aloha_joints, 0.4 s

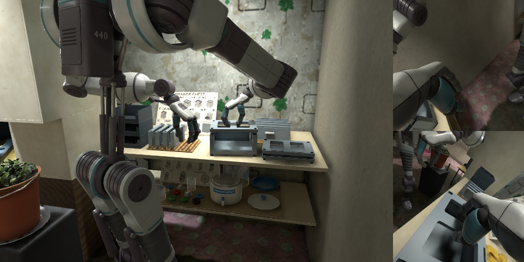R joints 68 15 -69 58 98 -82 -87, 703 34 897, -1 1 -100, -53 85 1, 26, tips 21 36 153, 30 82 154, 6 83 154. L joints 38 57 -64 131 64 -53 -20, 364 79 898, 0 -1 -100, -13 99 -2, 27, tips 21 -34 153, 30 -81 154, 6 -82 154. Torso joints 570. Base. Camera -501 -692 1253, 75 61 -27, 63 -78 -3
[0.669, 0.991, -1.118, 2.278, 1.113, -0.932, -0.347, 0.22, 0.021, -0.034, 0.153, 0.030, -0.081, 0.154, 0.006, -0.082, 0.154, 1.190, 0.265, -1.209, 1.010, 1.713, -1.440, -1.523, 0.22, 0.021, 0.036, 0.153, 0.030, 0.082, 0.154, 0.006, 0.083, 0.154, 0.570, 0.000, 0.000, 0.000]

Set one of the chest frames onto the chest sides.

[0.668, 0.991, -1.118, 2.278, 1.114, -0.932, -0.347, 0.23, 0.021, -0.034, 0.153, 0.030, -0.082, 0.154, 0.006, -0.082, 0.154, 1.185, 0.264, -1.212, 1.010, 1.704, -1.433, -1.514, 0.10, 0.022, 0.059, 0.146, 0.030, 0.067, 0.150, 0.007, 0.073, 0.151, 0.570, 0.000, 0.000, 0.000]
